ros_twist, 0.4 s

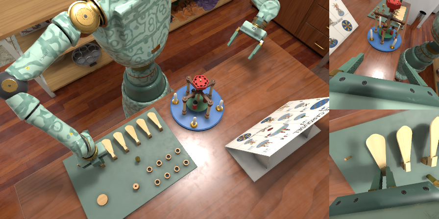R 290 -537 802, 3 -1 -100, 27 96 0, 11. L 454 255 945, -6 -77 -63, -100 9 0, 110. Base. Camera 716 -517 1765, -35 33 -88, 75 66 -5

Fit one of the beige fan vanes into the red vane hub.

right_twist: {linear: {x: 0.001, y: -0.001, z: 0.028}, angular: {x: 0.00, y: 0.00, z: 0.00}}
right_gripper: {position: 0.000}
left_twist: {linear: {x: 0.000, y: 0.000, z: 0.000}, angular: {x: 0.00, y: 0.00, z: 0.00}}
left_gripper: {position: 0.110}
cmd_vel: {linear: {x: 0.000, y: 0.000}, angular: {z: 0.000}}
